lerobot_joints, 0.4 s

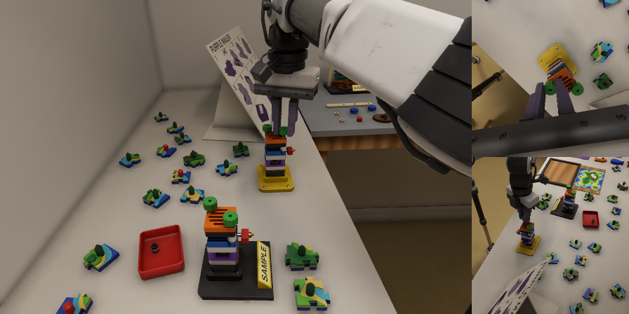R joints -16 113 80 101 66 94 -148, 616 -297 135, 1 0 -100, 87 -49 1, 18. Torso joints 547. Base. Camera 740 219 386, -4 -86 -51, -100 8 -5
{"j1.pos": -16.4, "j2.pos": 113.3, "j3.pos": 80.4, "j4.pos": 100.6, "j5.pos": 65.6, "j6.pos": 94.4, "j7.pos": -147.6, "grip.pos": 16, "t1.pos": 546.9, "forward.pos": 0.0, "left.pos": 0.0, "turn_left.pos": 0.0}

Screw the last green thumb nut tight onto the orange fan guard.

{"j1.pos": -16.4, "j2.pos": 112.9, "j3.pos": 80.9, "j4.pos": 101.0, "j5.pos": 66.0, "j6.pos": 93.8, "j7.pos": -147.8, "grip.pos": 0, "t1.pos": 546.9, "forward.pos": 0.1, "left.pos": -0.1, "turn_left.pos": 0.0}
